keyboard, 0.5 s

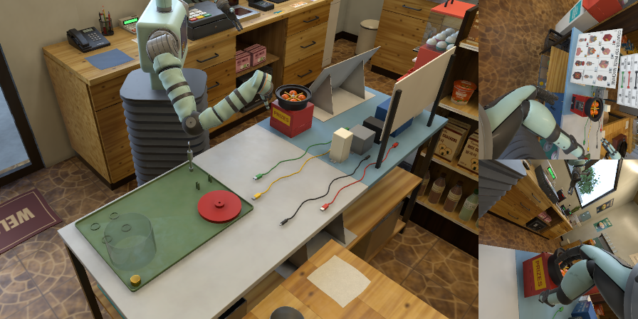R 125 833 1452, 26 95 17, 12 -20 97, 56, tips 13 7 104, 20 75 105, 5 76 105. L -7 689 1992, 34 8 -94, -39 -89 -22, 81, tips 13 10 103, 18 -89 104, 3 -90 105. Base. Camera 1063, 0 62 79, 100 -1 0

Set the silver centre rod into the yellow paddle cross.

R> a82 f11 s83 k2 l5 x24 thumb 0 6 0 index 0 -9 0 middle 0 -9 0
